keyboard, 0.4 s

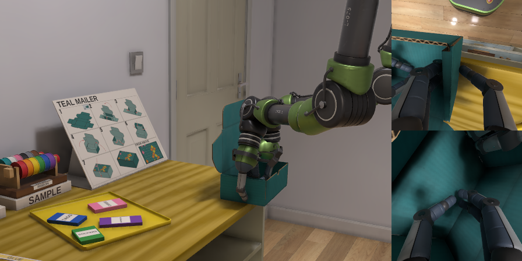R 170 456 1445, -49 83 -28, -80 -55 -25, 2, tips 0 -10 144, 12 10 146, -12 9 146. L 147 450 1323, 4 98 20, -46 19 -87, 10, tips 0 13 144, 12 -14 146, -12 -14 146. Base. Camera 478, 0 20 98, 100 -1 0

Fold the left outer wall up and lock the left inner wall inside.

R> z33 L> a1 r6 s2 i13 e1 l7 z8 thumb 0 4 1 index 0 -2 0 middle 0 -2 0
